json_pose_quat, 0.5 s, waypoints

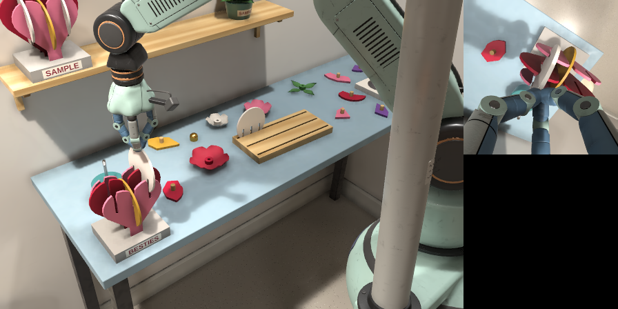R 464 305 999, 0 -1 -100, 1 100 -1, 0, tips 0 -6 146, 5 3 146, -5 3 145. Base. Camera -262 655 1545, 62 -52 -59, -64 -77 1
{"arm": {"position": [0.464, 0.305, 0.999], "rotation": [0.001, 0.007, 1.000, -0.003], "gripper": 0.000, "thumb": [0.000, -0.006, 0.146], "index": [0.005, 0.003, 0.146], "middle": [-0.005, 0.003, 0.145]}, "base": [0.000, 0.000, 0.000]}

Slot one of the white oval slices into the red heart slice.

{"arm": {"position": [0.463, 0.305, 0.977], "rotation": [-0.001, 0.007, 1.000, -0.004], "gripper": 0.039, "thumb": [0.000, 0.021, 0.127], "index": [-0.027, -0.016, 0.116], "middle": [0.027, -0.015, 0.116]}}
